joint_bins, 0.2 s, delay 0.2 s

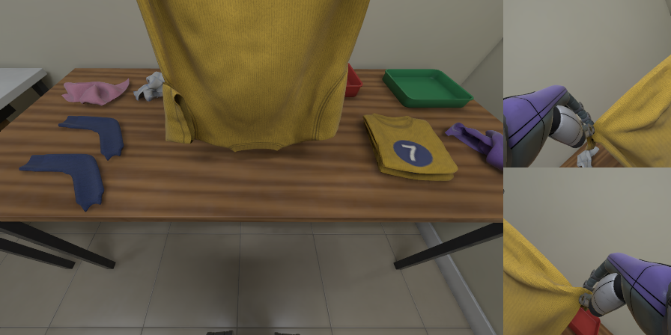R joints 153 45 -63 100 82 -92 42, 515 -140 509, 32 9 -94, 91 25 34, 0, tips 19 47 122, 21 61 127, 4 49 122, -13 49 122. L joints 155 47 -65 100 84 -91 41, 514 157 510, 32 -9 -94, -91 23 -34, 0, tips 20 -50 120, 21 -62 127, 4 -49 123, -13 -49 122. Torso joints 343. Base. Head 0 52. Camera 191 3 435, 62 0 -79, 0 -100 0

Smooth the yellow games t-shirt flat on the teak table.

128 127 127 127 127 128 128 0 128 128 128 128 128 128 128 128 128 128 128 128 127 129 128 127 128 129 127 0 128 128 128 128 128 128 128 128 128 128 128 128 128 97 111 128 128 128
